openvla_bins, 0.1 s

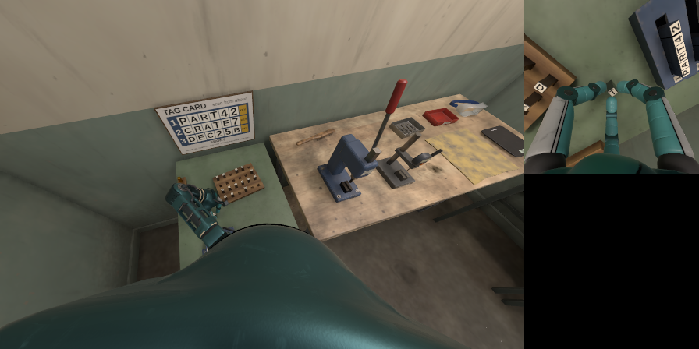R -224 181 813, 8 65 75, -72 56 -41, 20, tips 0 -18 153, 16 9 153, -16 9 153. Base. Camera 823, 0 -54 -84

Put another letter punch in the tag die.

128 128 128 128 128 128 16 128 128 128 128 128 128 128 128 128 128 128 128
